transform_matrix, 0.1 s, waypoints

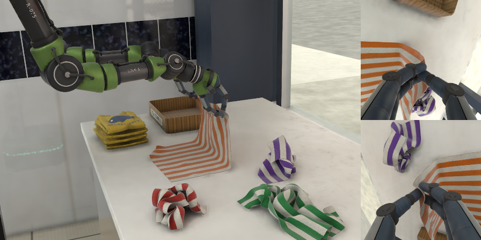R 694 -128 202, 44 1 -90, -90 6 -44, 0, tips 0 -5 146, 12 5 148, -12 4 147. L 691 134 202, 44 0 -90, 89 8 44, 0, tips 0 2 144, 12 1 146, -12 -3 148. Base. Camera 143 -1486 644, 28 91 -30, 95 -30 -5
right matrix: -0.051 -0.896 0.441 0.694 -0.998 0.059 0.005 -0.128 -0.031 -0.439 -0.898 0.202; gripper: 0.000; thumb: 0.000 -0.005 0.146; index: 0.012 0.005 0.148; middle: -0.012 0.004 0.147
left matrix: -0.078 0.894 0.442 0.691 0.996 0.085 0.004 0.134 -0.034 0.441 -0.897 0.202; gripper: 0.000; thumb: 0.000 0.002 0.144; index: 0.012 0.001 0.146; middle: -0.012 -0.003 0.148
base: 0.000 0.000 0.000

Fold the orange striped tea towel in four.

right matrix: -0.051 -0.896 0.440 0.693 -0.998 0.059 0.005 -0.129 -0.031 -0.439 -0.898 0.203; gripper: 0.001; thumb: 0.000 0.020 0.130; index: 0.012 -0.019 0.136; middle: -0.012 -0.015 0.136
left matrix: -0.077 0.894 0.442 0.689 0.996 0.085 0.003 0.133 -0.035 0.441 -0.897 0.203; thumb: 0.000 -0.019 0.130; index: 0.012 0.018 0.136; middle: -0.012 0.019 0.136
base: 0.001 0.000 0.000
